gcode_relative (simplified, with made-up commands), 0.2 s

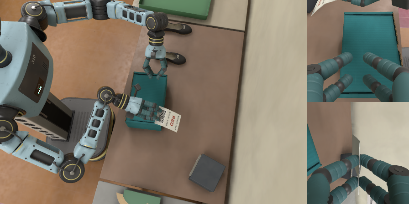R 591 -90 196, 89 -17 -42, 41 -7 91, 0, tips 18 -4 131, 19 8 131, -19 7 130, -19 -5 130. L 566 88 199, -1 -64 -77, -100 4 -3, 14, tips 19 15 131, 19 -15 131, -19 -16 131, -19 15 131. Base. Camera 643 -378 1158, -7 33 -94, 100 9 -4

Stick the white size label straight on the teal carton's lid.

T1 G91 G1 X-30.3 Y33.9 Z-0.5 A-0.1 B0.9 C3.4 S0.0
T2 G91 G1 X0.0 Y0.0 Z0.0 A0.0 B0.0 C0.0 S14.1
